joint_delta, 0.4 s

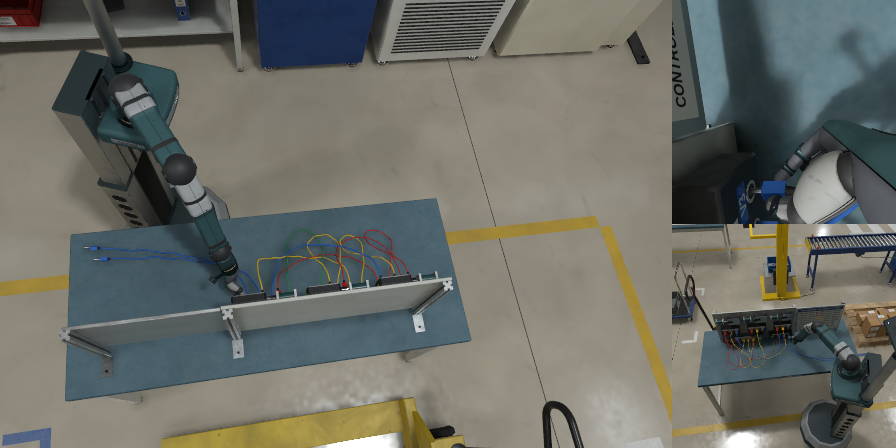R joints 44 80 77 -10 165, 540 -473 955, 77 -53 -35, -37 7 -93, 5, tips 11 34 123, 16 64 125, 6 45 62. Torso joints 936. Base. Camera 748 -864 2802, 3 38 -92, 98 19 11

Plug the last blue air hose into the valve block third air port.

R500501505489497512t503490501i499506500m500499509 B500500500
